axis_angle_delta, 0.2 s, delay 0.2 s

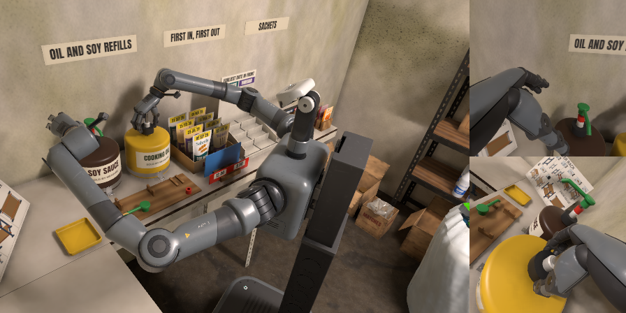R 695 -67 207, 0 0 -100, 37 93 0, 53, tips 17 12 124, 27 81 125, 6 81 125, -13 40 66. L 688 276 364, 37 -67 -65, -92 -17 -35, 96, tips 17 13 122, 29 -106 123, 6 -107 125, -18 -107 121. Base. Camera -117 908 957, 31 -76 -57, -89 -45 11

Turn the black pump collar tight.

right position: 0.0 0.0 0.1; rotation: -0.01 0.00 -1.00 40.4; gripper: 3.5; thumb: 0.1 2.4 -0.4; index: -0.1 -1.4 -0.2; middle: 0.0 -1.3 -0.3; ring: 0.0 0.0 -0.5
left position: 0.0 0.0 0.0
base: 0.0 0.0 0.0
